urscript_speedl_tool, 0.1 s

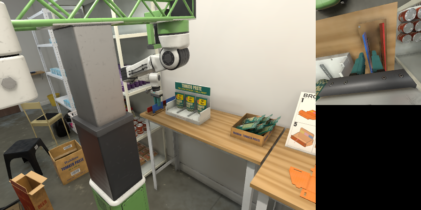R -52 559 1382, 0 100 0, -70 0 71, 22. Base. Camera 631, -3 38 92, 100 9 0

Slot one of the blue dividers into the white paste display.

speedl(in_tool([0.000, 0.000, 0.000, 0.00, 0.00, 0.00]), a=5)
rq_move(250)
set_base([0.000, 0.000, 0.00])
